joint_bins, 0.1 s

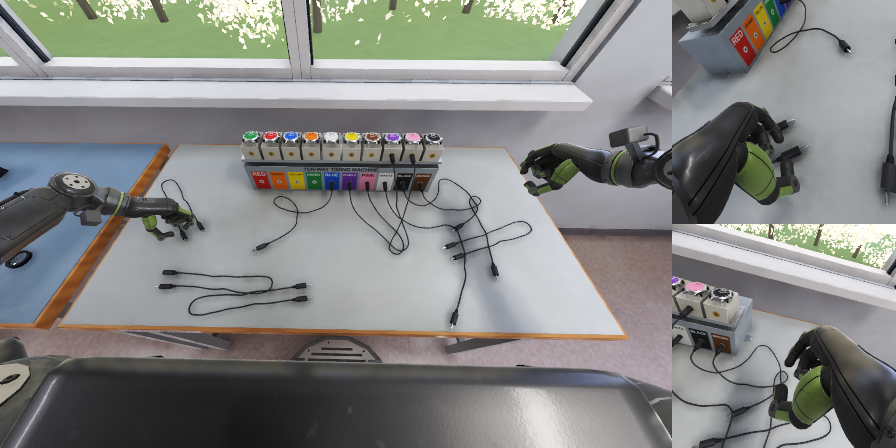R joints 111 92 -111 106 93 -43 29, 470 -412 191, 14 40 -90, 98 -16 8, 13, tips 17 27 106, 17 67 108, 6 43 74, -10 40 66, -21 39 60. L joints 48 74 -64 70 124 -66 -64, 422 450 17, -20 -15 -97, -66 75 3, 13, tips 17 -27 106, 18 -67 108, 6 -43 75, -10 -40 66, -22 -39 59. Torso joints 449. Base. Head 1 56. Camera 93 2 556, 56 1 -83, 2 -100 0

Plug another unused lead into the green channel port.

128 128 128 128 128 128 128 35 128 128 128 128 128 128 128 128 128 128 128 128 128 128 128 127 128 128 128 128 129 127 33 128 128 128 128 128 128 128 128 128 128 128 128 128 128 128 128 128 128 128 128 128
